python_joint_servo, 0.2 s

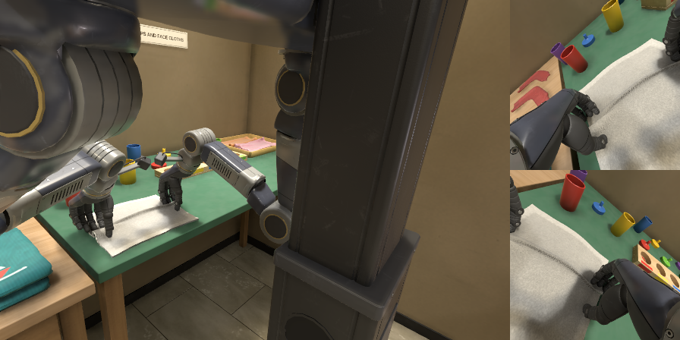R joints 8 8 -14 105 0 -80 8, 472 -162 19, -6 4 -100, 100 -1 -6, 41, tips 15 19 124, 21 74 126, 4 77 126, -12 73 121, -28 74 109. L joints 32 48 -91 99 18 -79 67, 471 41 20, -6 -5 -100, -100 1 6, 42, tips 15 -18 125, 21 -73 125, 4 -78 126, -13 -73 122, -28 -74 109. Torso joints 574. Base. Camera -198 297 417, 58 -74 -33, -77 -63 7
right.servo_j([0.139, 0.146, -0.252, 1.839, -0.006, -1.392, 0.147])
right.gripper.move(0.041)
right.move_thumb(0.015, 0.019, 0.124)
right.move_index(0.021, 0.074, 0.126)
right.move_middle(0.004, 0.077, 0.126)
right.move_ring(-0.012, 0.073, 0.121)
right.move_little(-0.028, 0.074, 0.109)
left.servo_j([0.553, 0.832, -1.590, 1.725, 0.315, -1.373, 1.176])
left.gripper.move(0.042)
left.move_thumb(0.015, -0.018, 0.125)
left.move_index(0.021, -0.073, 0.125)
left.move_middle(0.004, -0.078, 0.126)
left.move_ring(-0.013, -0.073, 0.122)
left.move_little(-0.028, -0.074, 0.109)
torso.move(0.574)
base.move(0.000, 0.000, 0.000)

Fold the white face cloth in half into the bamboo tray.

right.servo_j([0.139, 0.148, -0.252, 1.836, -0.004, -1.397, 0.147])
right.gripper.move(0.032)
right.move_thumb(0.015, 0.023, 0.124)
right.move_index(0.021, 0.068, 0.126)
right.move_middle(0.004, 0.071, 0.126)
right.move_ring(-0.012, 0.068, 0.122)
right.move_little(-0.028, 0.069, 0.109)
left.servo_j([0.553, 0.831, -1.589, 1.723, 0.323, -1.376, 1.173])
left.gripper.move(0.033)
left.move_thumb(0.015, -0.023, 0.125)
left.move_index(0.021, -0.068, 0.125)
left.move_middle(0.004, -0.072, 0.125)
left.move_ring(-0.013, -0.068, 0.122)
left.move_little(-0.028, -0.069, 0.109)
